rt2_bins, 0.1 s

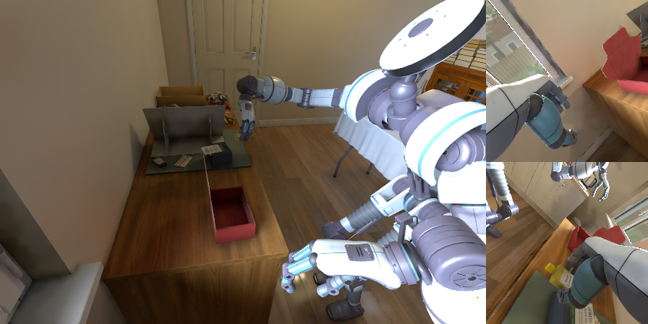R 587 -399 171, 22 0 -97, -3 100 -1, 41, tips 22 29 153, 30 90 154, 6 90 154. L 567 422 254, 31 -6 -95, -91 25 -32, 52, tips 21 -22 153, 30 -94 154, 6 -94 154. Base. Camera 752 654 726, -13 -82 -56, -99 13 4

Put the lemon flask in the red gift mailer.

0 131 148 128 128 128 128 199 128 128 128 128 128 128 128 128 128 128 128 128 128 128 128 143 128 128 128 128 128 128 128 128 128 128 128 128
